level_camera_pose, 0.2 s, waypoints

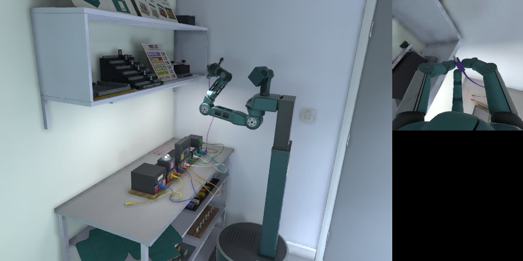R 112 214 2130, -26 28 92, 50 86 -12, 13, tips 0 -13 151, 15 9 152, -12 7 151. Base. Camera 1671, 1 30 95, 100 -4 0
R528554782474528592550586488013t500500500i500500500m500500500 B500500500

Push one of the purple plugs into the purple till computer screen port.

R529557782477530592552584485000t500503499i492496496m505497497
